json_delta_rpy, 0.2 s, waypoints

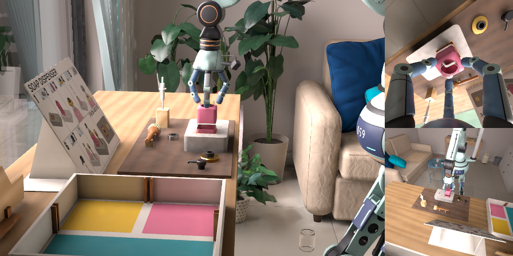R 491 -179 150, 2 1 -100, 98 22 2, 55, tips 0 -36 146, 31 18 147, -31 18 146. Base. Camera 874 1455 537, -19 -94 -27, -98 20 1

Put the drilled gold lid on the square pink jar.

{"arm": {"position": {"x": 0.6, "y": 3.0, "z": 20.0}, "rotation": {"roll": 0.1, "pitch": 0.2, "yaw": 0.3}, "grip": 0.43, "thumb": {"thumb_x": 0.0, "thumb_y": -3.0, "thumb_z": 0.0}, "index": {"index_x": 3.0, "index_y": 1.0, "index_z": 0.0}, "middle": {"middle_x": -3.0, "middle_y": 2.0, "middle_z": 0.0}}, "base": {"forward": 0.4, "left": -0.4, "turn_left": 0.0}}
